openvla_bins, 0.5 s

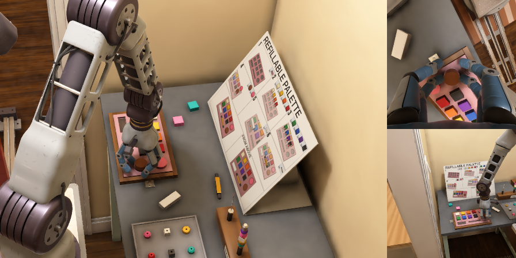R -148 100 1736, -10 76 65, -95 -27 17, 29, tips 19 -23 147, 18 23 147, -18 24 146, -18 -24 147. Base. Camera 1401, 6 -67 -74

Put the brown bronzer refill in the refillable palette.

129 129 132 128 128 128 76 128 124 128 128 133 128 128 132 129 128 124 127 128 128 128
